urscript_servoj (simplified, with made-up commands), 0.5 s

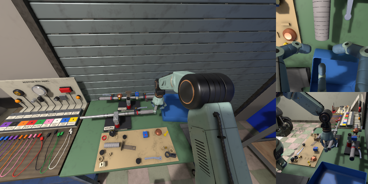R joints -4 36 85 -1 53 30, 551 38 138, -1 0 -100, 90 -44 -1, 50, tips 0 -33 134, 29 16 134, -29 17 134. Torso joints 279. Base. Camera 58 207 740, 77 -2 -64, -3 -100 0
servoj([-0.0690, 0.6198, 1.4783, -0.0138, 0.9218, 0.5298])
rq_move(165)
set_thumb([0.000, -0.033, 0.134])
set_index([0.029, 0.016, 0.134])
set_middle([-0.029, 0.017, 0.134])
set_torso([0.279])
set_base([0.000, 0.000, 0.0000])

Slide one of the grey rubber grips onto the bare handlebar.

servoj([-0.0801, 0.6027, 1.4853, 0.0152, 0.9202, 0.5234])
set_thumb([0.000, -0.034, 0.135])
set_index([0.029, 0.017, 0.135])
set_middle([-0.029, 0.017, 0.135])
set_base([0.000, 0.000, 0.0007])
